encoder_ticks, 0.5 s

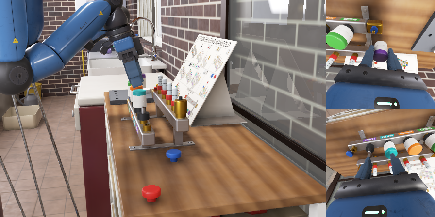R joints -33 -9 135 -9 -112 28, 358 -72 1075, 28 1 -96, -2 100 0, 54. L joints 1 -11 128 3 -102 -8, 404 212 1032, 26 -4 -96, 14 99 0, 38. Torso joints 834. Base. Camera 245 -1114 1261, 17 95 -25, 98 -19 -2
1671,1946,3581,1947,776,2366,54,2059,1920,3509,2077,890,1954,38,834,0,0,2048

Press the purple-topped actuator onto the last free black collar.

1974,1837,3592,2037,884,2076,57,1849,1990,3574,2055,769,2042,29,834,0,0,2048
